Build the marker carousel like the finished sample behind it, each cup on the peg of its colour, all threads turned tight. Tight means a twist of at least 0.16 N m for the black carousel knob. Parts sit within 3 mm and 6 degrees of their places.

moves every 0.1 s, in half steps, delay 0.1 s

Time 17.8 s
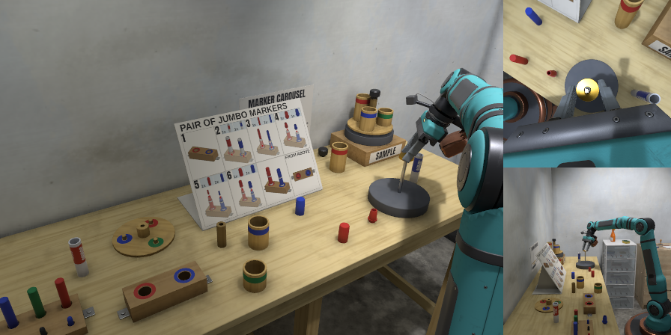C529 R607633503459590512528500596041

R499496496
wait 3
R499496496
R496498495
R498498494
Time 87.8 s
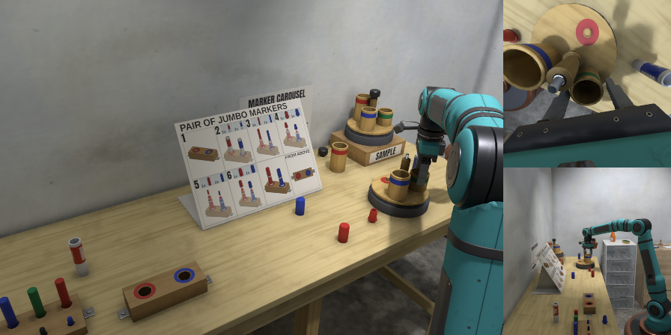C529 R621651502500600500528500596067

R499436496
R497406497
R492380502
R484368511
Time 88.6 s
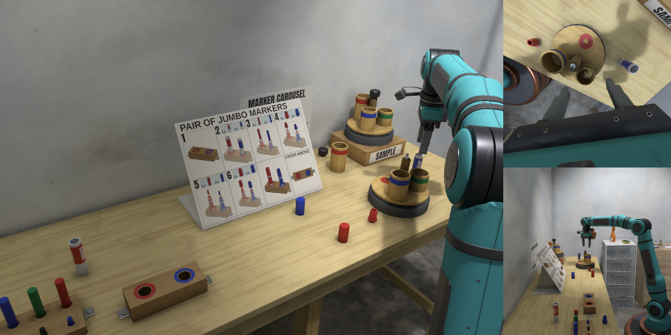C529 R618624505500600500528500596067

R404496593
R402518598
R401534596
R403542595
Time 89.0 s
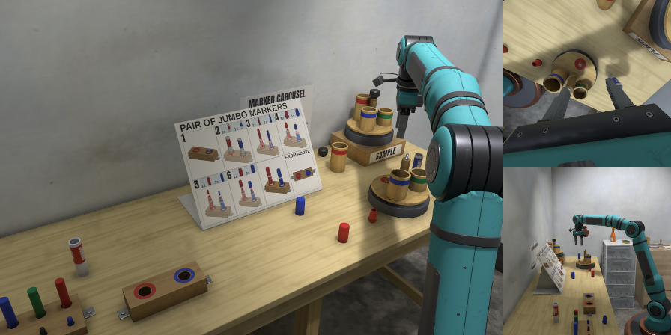C529 R604621519500600500528500596067

R405546595
R405548595
R404550593
R408552590
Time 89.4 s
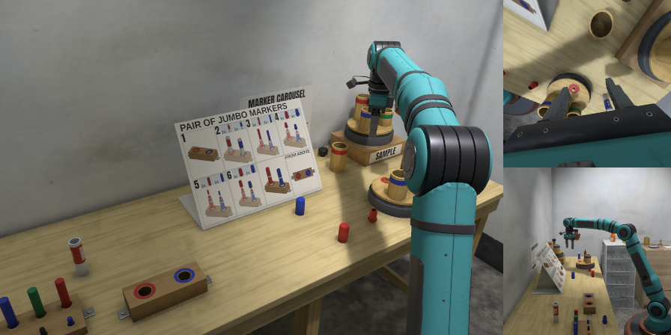C529 R589628535500600500528500596067

R415550581
R430548568
R451540546
R472530525
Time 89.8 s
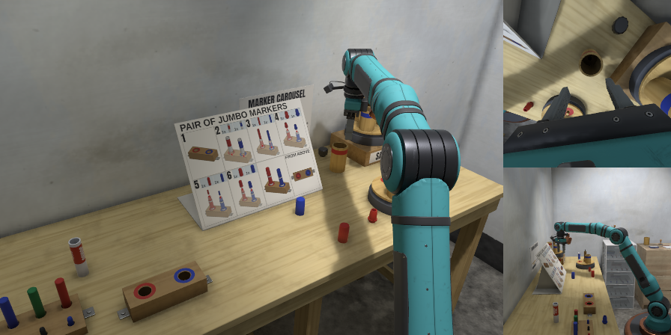C529 R576637548500600500528500596067

R486518510
R495508504
hold
hold
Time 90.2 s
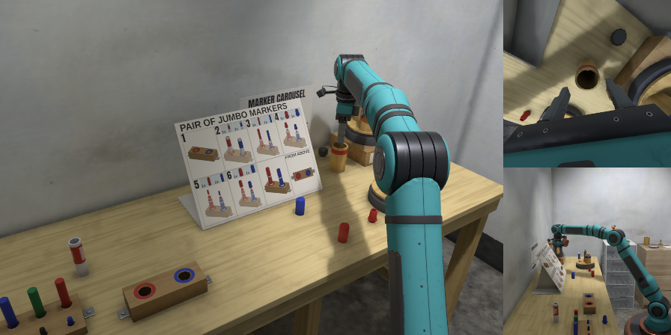C529 R572641552500600500528500596067

hold
hold
R499504498
R499512498
R499528498
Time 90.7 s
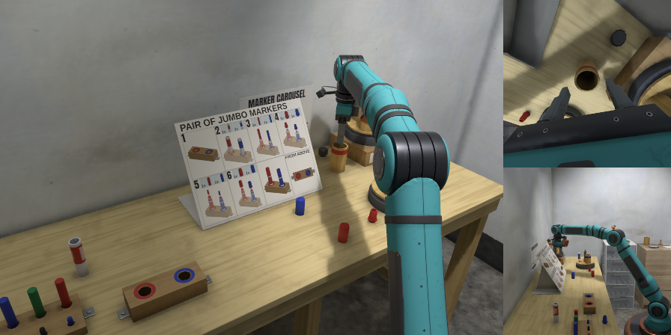C529 R572642552500600500528500596067

R499542498
R499548496
R499548498
R499536496
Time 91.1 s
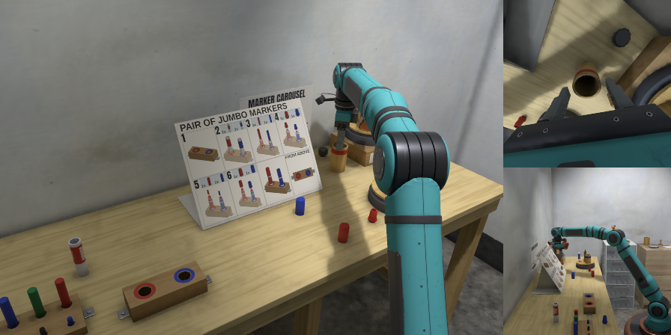C529 R572648552500600500528500596067

R499526498
hold
hold
hold
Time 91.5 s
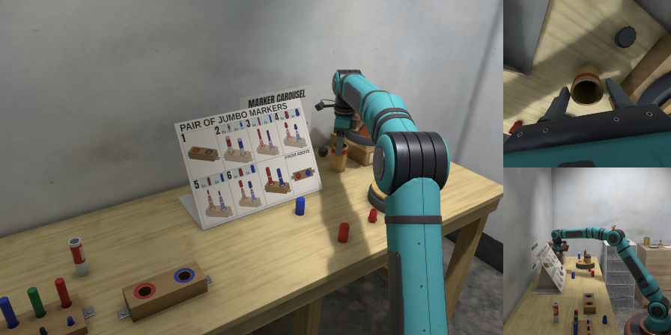C529 R572653552500600500528500596067

hold
R499498496500502500460
R499498496500502500460
R499496496500500500460
R499496498500500500490
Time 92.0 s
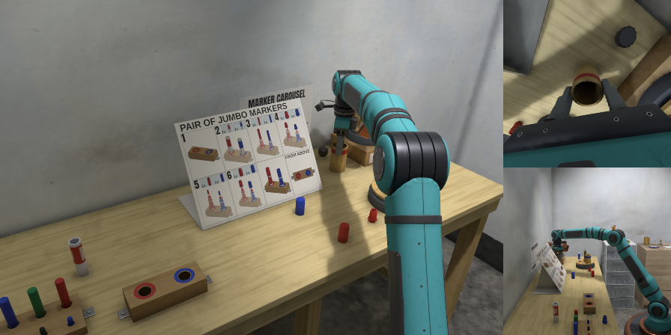C529 R572653552500600500529500596053

R499494498500500500490
R501484498500500500490
R504468493
R517446474
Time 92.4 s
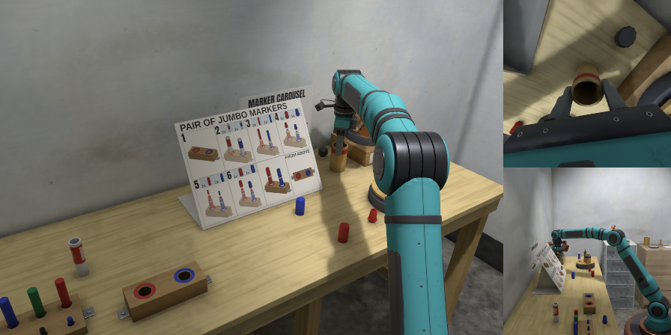C529 R572652552500600500529500596053

R533428450
R553418426
R567418409
R572422399
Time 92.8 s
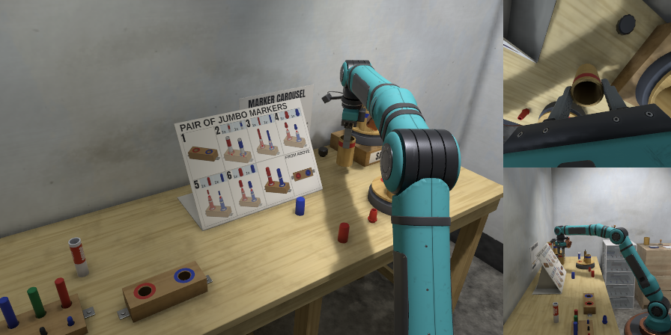C529 R577642545500600500529500596053

R577426395
R577430394
R579436393
R574456397
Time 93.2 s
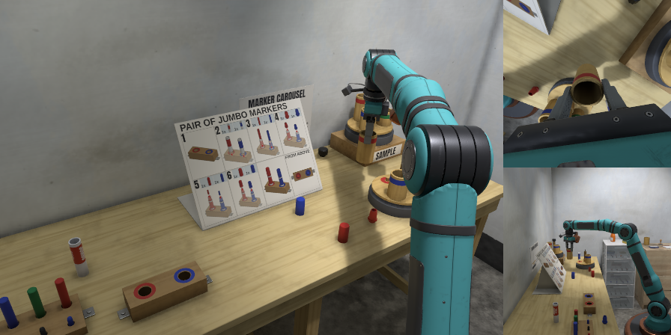C529 R589631529499600500529500596053

R569478404
R555512425
R540538446
R522546468
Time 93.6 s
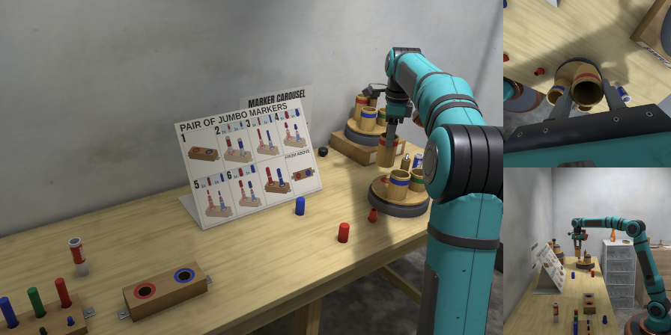C529 R600629516499600500529500596053

R511538482
R503522491
R500510494
R499504496
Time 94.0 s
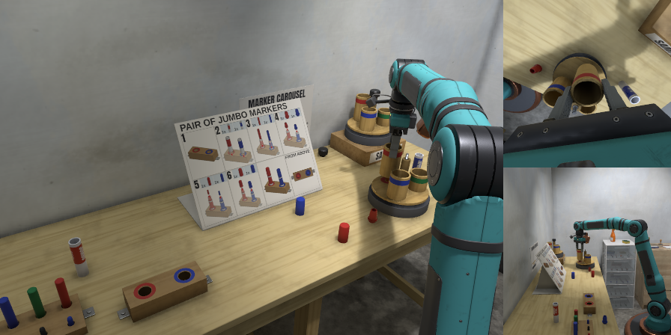C529 R602635513500600500529500596053

hold
R499498498
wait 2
R499498498
R499502498
R500506500
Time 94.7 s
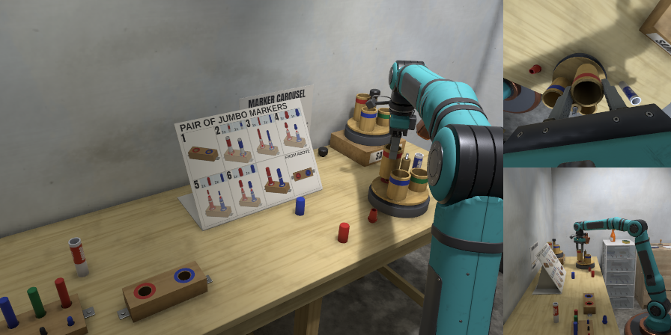C529 R602636513500600500529500596053

R500508500
R499510498
R501510498
R501510496
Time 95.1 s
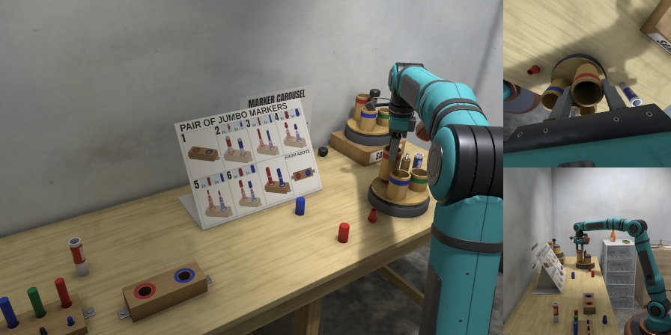C529 R602638513500600500529500596053

R499510498
R499510498
R499508498
R499506498
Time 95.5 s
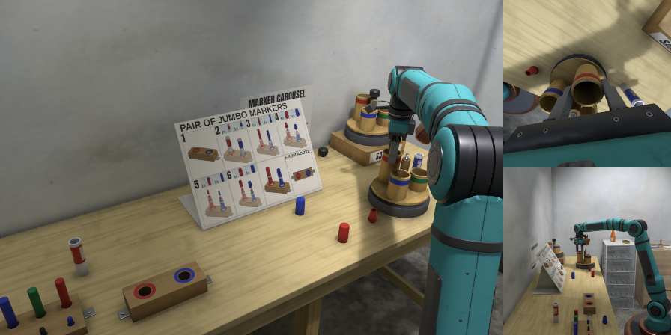C529 R602640513500600500529500596053

hold
R499500496
hold
hold
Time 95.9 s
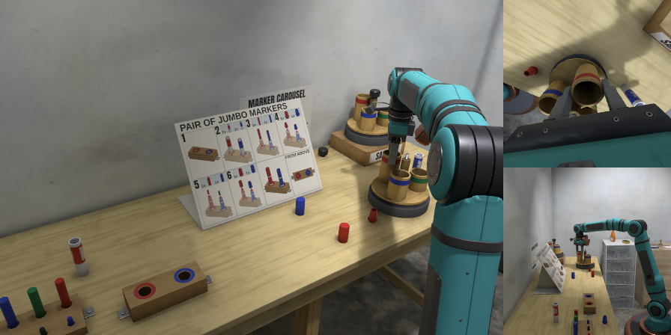C529 R602641513500600500529500596053

hold
R499498498500500500513
hold
hold
hold
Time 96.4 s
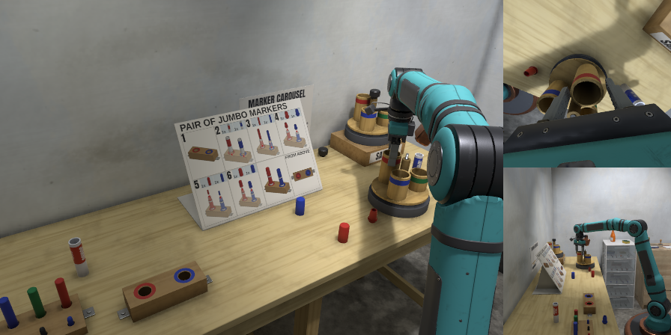C529 R602641513500600500529500596066

R499494496
R499484496
R499468496
R498448499500502500500
R495436506501504502500
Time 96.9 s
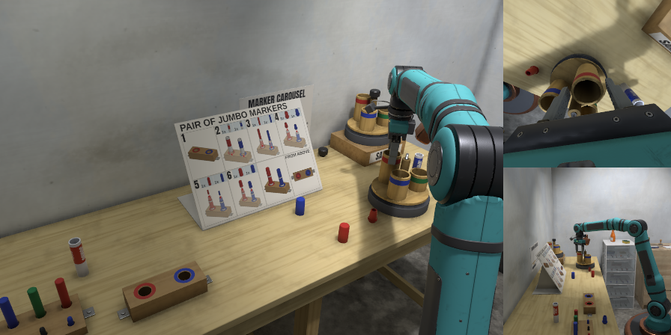C529 R602639513500600500529500596066

R484444524501512504500
R470462547504520507500
R451494577506532513500
R435520604509544520500
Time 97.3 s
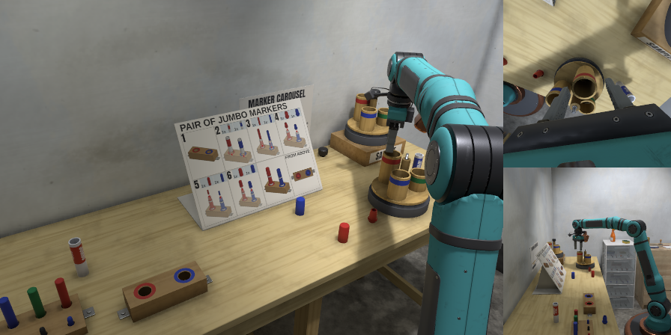C529 R599631517498600501535500594066

R423538621514554525500
R418548631516562525500
R416550635521566525500
R417552637523568523500
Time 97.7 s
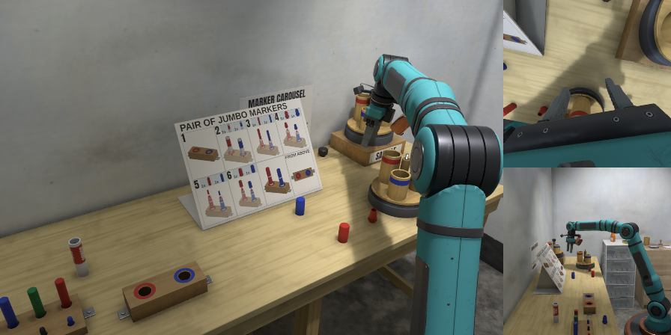C529 R588637536488599510560500580066

R417552638526568522500
R420552638527568521500
R421550638529564519500
R425550633527560514500
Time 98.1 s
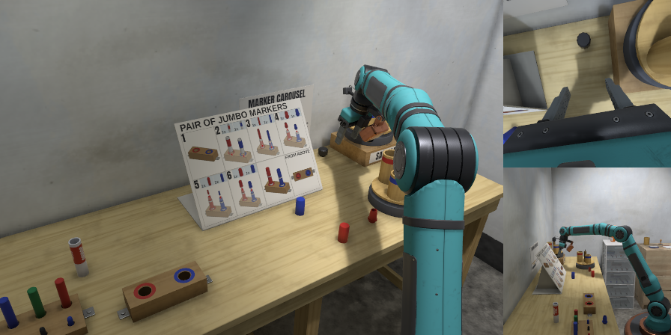C529 R575645558483595527585500553066

R434550617525552509500
R446546594521542507500
R465536564515528506500
R479528535510516503500
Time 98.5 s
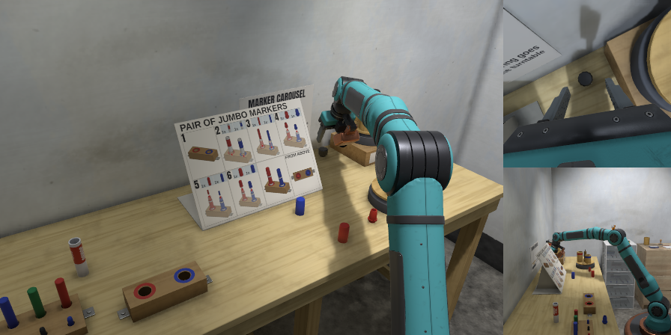C529 R565654576488590542596500528066

R491516516
R497510505
hold
R498500500
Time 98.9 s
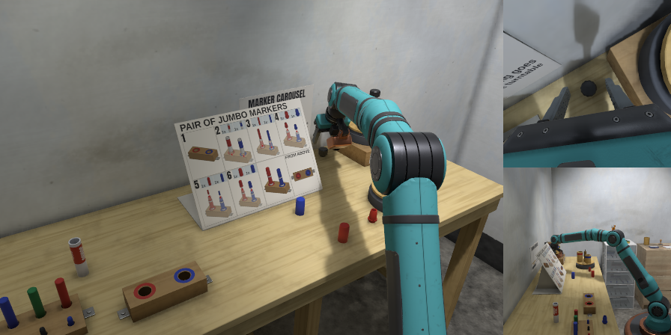C529 R564657580489588546597500523066

hold
hold
hold
R499508498500500500486
R499520498
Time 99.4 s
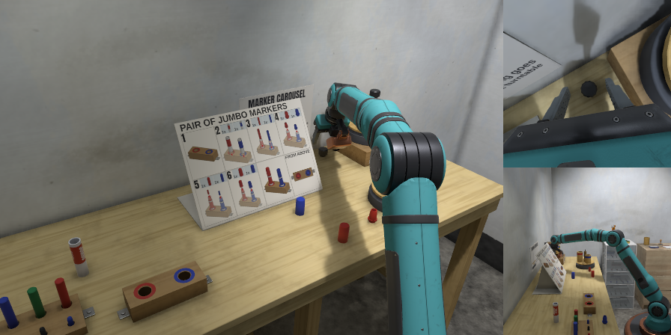C529 R563657580489588546597500523063

R499542496
R499554496
R499552496
R499542498
